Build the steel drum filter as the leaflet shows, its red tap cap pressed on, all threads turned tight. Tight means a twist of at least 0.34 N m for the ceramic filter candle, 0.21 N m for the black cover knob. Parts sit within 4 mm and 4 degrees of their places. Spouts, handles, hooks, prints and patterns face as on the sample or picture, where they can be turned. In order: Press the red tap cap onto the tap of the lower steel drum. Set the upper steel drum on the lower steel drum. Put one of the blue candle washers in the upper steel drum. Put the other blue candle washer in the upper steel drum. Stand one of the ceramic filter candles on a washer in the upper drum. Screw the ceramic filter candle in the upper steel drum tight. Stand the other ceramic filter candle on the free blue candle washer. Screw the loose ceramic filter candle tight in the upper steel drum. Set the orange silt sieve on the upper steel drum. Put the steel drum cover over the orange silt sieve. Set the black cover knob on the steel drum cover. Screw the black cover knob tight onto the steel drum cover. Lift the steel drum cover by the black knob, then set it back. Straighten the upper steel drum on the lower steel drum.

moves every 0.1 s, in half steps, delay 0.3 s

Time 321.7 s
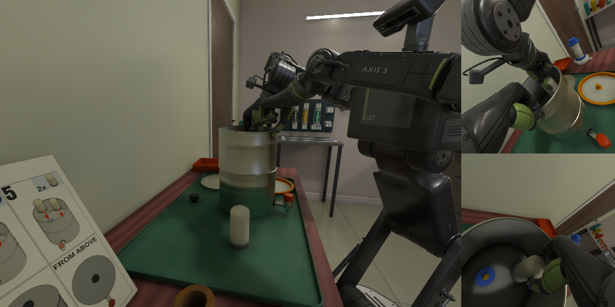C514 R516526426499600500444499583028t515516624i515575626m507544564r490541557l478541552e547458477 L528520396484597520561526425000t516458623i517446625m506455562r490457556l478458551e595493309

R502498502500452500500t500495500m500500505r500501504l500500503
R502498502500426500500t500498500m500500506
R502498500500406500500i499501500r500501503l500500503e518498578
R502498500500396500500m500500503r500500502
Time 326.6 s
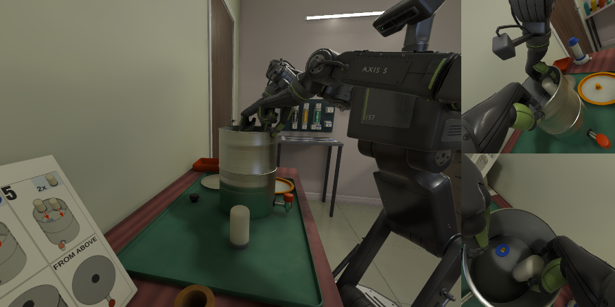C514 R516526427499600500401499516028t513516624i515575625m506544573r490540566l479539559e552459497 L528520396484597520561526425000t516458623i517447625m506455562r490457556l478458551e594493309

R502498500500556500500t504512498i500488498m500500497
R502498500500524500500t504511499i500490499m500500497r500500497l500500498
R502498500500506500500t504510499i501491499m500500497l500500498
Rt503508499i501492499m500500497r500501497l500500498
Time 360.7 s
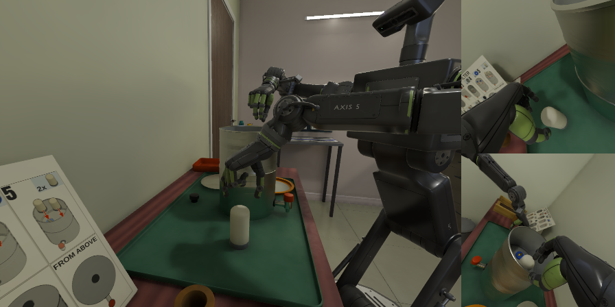C514 R525510437485597479447474419026t515526624i523567626m506567625r490540566l479539559e577477536 L505554363501600500600499492041t515492624i515415626m507457574r490460566l479461559e590499314

hold
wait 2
R504498498 L500496498
hold
hold
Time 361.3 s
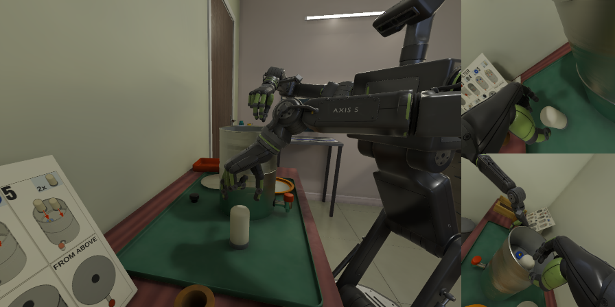C514 R525509437485597479447474419026t515526624i523567626m506567625r490540566l479539559e577477536 L505554363500600500600500493041t515492624i515415626m507457574r490460566l479461559e590500315

R504498498
hold
L502500500
R504508498 L502510500
R504520500t500505500i500495500m500495500 L502522500
R504528500t501507498i500496499m500497499r500500499 L504532500e496510506
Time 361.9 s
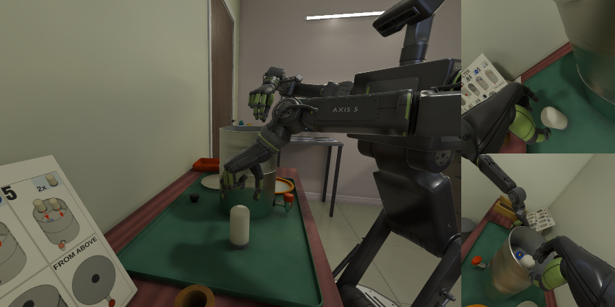C514 R525510437485597479447474419026t515526624i523567626m506567625r490540566l479539559e577477536 L505554363500600500600500493041t515492624i515415626m507457574r490460566l479461559e590500315

R504530500t500504500i500496500m500496500r499500500 L502536500
R504528498t501508498i500495499m500496499r500500499l500500499 L502532500
R504522498t500499501i500499500m500499500r500500501l500499500 L504526500
R504512498t500506499i500496499m500496499r500500499l500500499 L502512500
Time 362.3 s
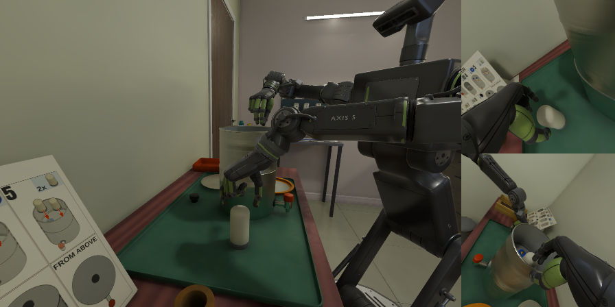C514 R526515437485597479447474419017t515532624i523563625m506564625r490540566l479539559e577478536 L505560363501600500600499493041t515492624i515415626m507457574r490460566l479461559e590501316

Rt499497501i500502500m500501500r500500501l500500501
Rm500501501
Rt500502501i500497501m500497501 L504498498t500493500i500505500
Ri500497501 Lt500487500i500511500
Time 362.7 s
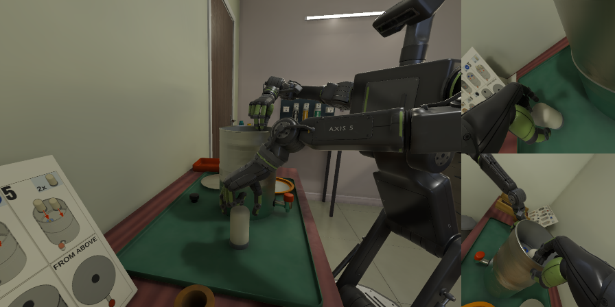C514 R526519437485597479447474419010t516535624i523560625m506561624r490540566l479539559e577480536 L504565364500600500600500493041t515492624i515415626m507457574r490460566l479461559e590504317

Ri500495500m500495500 Li500511500
Rt500505500i500494500m500495500 Lt500498500i500503500
Rt500505500i500494500m500495500 Lt501491498i501510498m500500498r500500498l500500499
R502498498t500505500i500494500m500497500 Lt502479496i503520496m500500497r500500497l500500497
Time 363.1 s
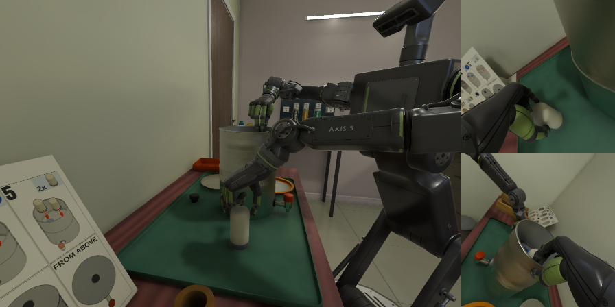C514 R526519437485597479447474419007t515536625i523558626m506558625r490540566l479539560e577480536 L505565363500600500600500493029t515484624i515422626m507457574r490460566l479461559e590504316

Rt500505498i499496498m500497498r500500499 Lt502473493i503526493m500500497
Rt501515494i498492496m500493496r500500497l500500498 Lm500500497r500500497l501499497
Rt503525488i497487494m499488493l501500497 Lt502471492i502529492m500500497r500500497l501499498
R502498500t503527487i497486494m499487493r500500497 Lm500500497l501499498
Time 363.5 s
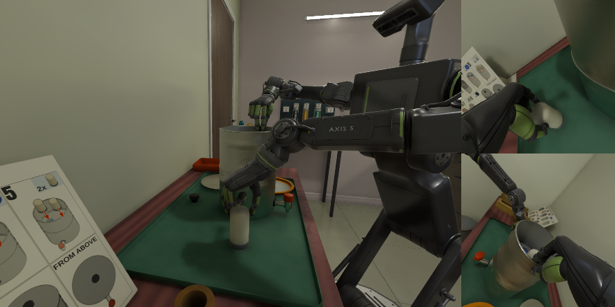C514 R526519437485597479447474419001t515539625i524554627m506555626r490540566l479539560e577480536 L505565363500600500600500493026t515482624i516424625m507457572r490460564l479461557e590504316

Ri496485494m499486493r500500497l501501497 L502498500m500500497r500500497l500500498
Rr500500497 Li505528493m500500497l500500498
Ri496485493r500500497l500500498 Lt502474493i504526493m500500497r500500497l500500498
Rr500500497l500500498 Lt502476494i504525494m500500497l500499498
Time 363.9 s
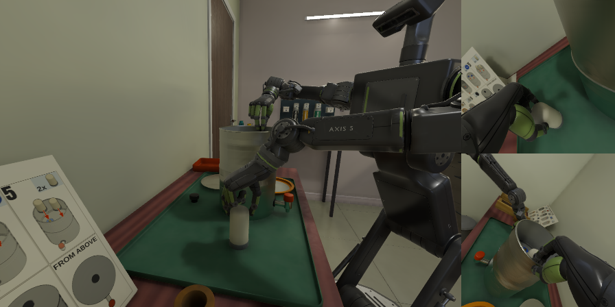C514 R525519437485597479447474419000t516541624i525554626m507554625r490540563l479539557e577480536 L505565364500600500600500493025t515481624i514424625m507457568r490460561l479460554e590504316

Lt502477495i503524495r500499498
Rr500501497l500501498 Lm500499498
Lt501478495i503523495l500499499
Lm500499499r499499499
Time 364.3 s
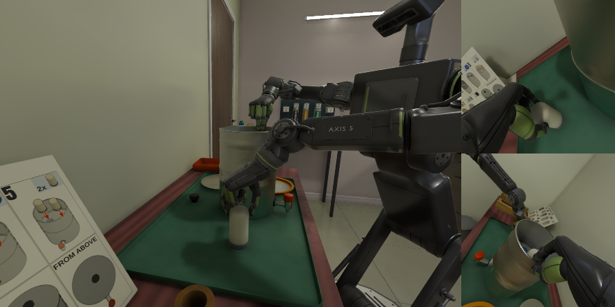C514 R525519437485597479447474419000t516541624i525553626m509554625r490540560l479540554e577480536 L504565364500600500600500493025t515481624i514424625m507456564r490460558l479459552e590504317

Rr500501499l500501498 Lt501479495i502522495
Li503522495r499499499
R504496498
Rt503526487i495486494m496486492r499501499 Lt502478495i503523495r500499499
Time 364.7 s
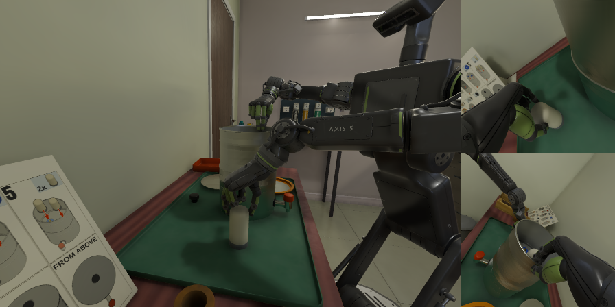C514 R525519437485597479447474419000t516541624i525553626m509554625r490541557l478541552e577480536 L505565364500600500600500493026t514481624i515424625m507455563r490458557l478458551e590504317

Lt502477495i502524494
Lt502476494i502525493
hold
L502492498
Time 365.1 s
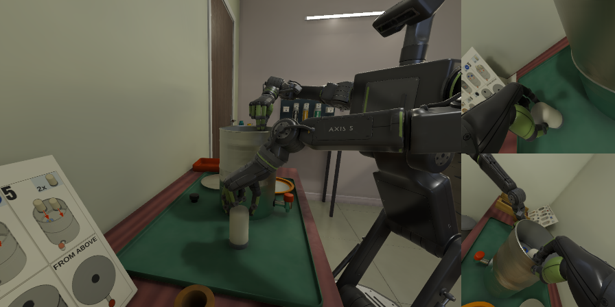C514 R525519437485597479447475419000t516541624i523554626m509554625r490542556l478542551e577480536 L505565364500600500600500493026t514481624i515424626m507455563r490458556l478458551e590504317

L504482498
L502464500500498500500
R504498500 L502444502500496500500
L502422506500492500500i504524494
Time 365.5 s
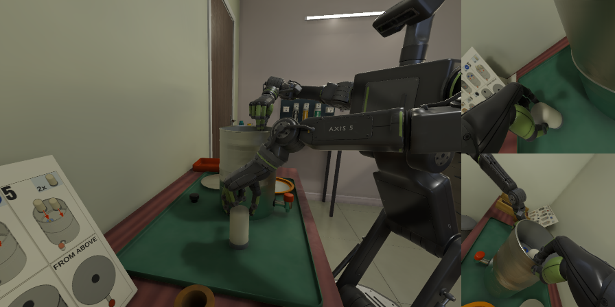C514 R526519437485597479447475419000t516541624i522554626m509554625r490542556l478542551e577480536 L505564363501600500600499493026t514481624i514424625m507455563r490457556l478458551e590504317

L504404510500484500500e492452502
L504394514500480502500e484442510
Re498496498 L504390514500478500500
L506392514500476498500t503474493i502526493
